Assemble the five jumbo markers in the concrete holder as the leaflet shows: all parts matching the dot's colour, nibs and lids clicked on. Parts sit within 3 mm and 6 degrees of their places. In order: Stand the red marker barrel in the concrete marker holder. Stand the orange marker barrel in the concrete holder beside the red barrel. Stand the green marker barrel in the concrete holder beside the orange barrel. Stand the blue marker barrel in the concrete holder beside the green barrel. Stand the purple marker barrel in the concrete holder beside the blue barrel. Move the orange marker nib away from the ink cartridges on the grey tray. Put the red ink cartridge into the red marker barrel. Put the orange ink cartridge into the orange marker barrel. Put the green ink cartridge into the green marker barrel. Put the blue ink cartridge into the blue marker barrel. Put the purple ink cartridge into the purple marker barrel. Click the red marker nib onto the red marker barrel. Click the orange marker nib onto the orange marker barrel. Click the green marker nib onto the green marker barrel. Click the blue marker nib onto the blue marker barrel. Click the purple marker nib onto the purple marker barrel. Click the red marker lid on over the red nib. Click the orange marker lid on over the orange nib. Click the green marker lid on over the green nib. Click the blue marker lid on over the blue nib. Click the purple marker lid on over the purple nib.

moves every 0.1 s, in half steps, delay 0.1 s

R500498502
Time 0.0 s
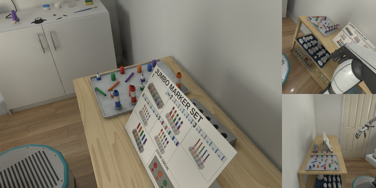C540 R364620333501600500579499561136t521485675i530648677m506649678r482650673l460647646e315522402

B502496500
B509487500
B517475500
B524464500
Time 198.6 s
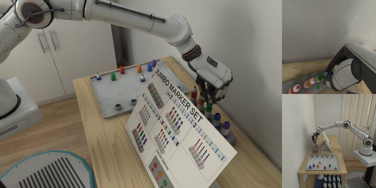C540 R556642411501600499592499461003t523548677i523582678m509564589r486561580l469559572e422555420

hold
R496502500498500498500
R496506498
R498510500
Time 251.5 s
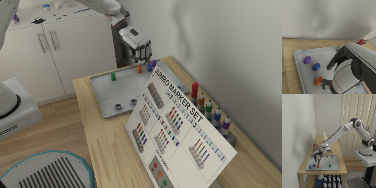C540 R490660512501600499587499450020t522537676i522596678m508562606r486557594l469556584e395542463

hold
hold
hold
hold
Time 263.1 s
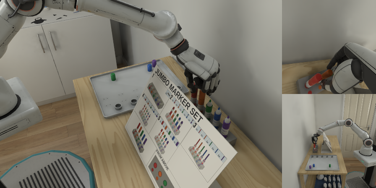C540 R550641424504600502592497461021t521537677i522596678m509562605r486557593l470555584e416547424

R489434507
R479426517500498502500
R458426531
R439434546500498502500
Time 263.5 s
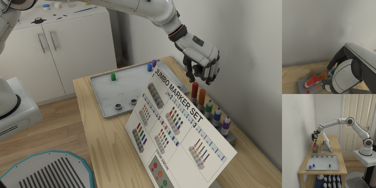C540 R547628426504600502592497462021t521537677i521596678m509562605r486557594l470555585e412542425

R424454559500496502500
R417472564
R413488568
R413498568500496504500
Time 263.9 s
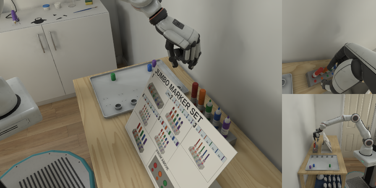C540 R530619439505600502593496463021t521537677i521596678m509562605r486557594l470555585e398531428

R413508568
R411512568500496504500
R413516566500496504500
R413522566500496504500
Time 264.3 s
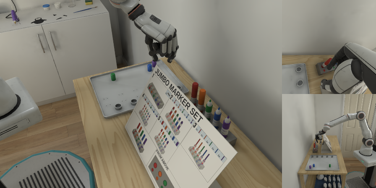C540 R512621453504600501594497466021t521537677i521596678m509562605r486557594l470555585e385524430

R413526566500496504500
R415530564500496504500
R417534564500496504500
R417536564500496504500
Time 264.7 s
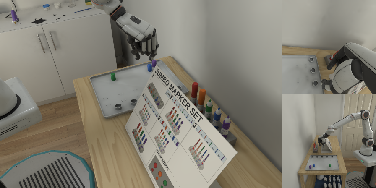C540 R494626467503600500595497468021t521537677i521596678m509562605r486557594l470555585e375521432

R419538562500496504500
R417542562502496504500
R422544559502496504500
R424550559500496504500
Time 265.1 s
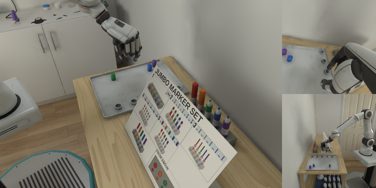C540 R477635481502600500596498471021t521537677i521596678m509562605r486557594l470555585e370519434

R428554557
R428560555
R432566549502496504500
R443568542
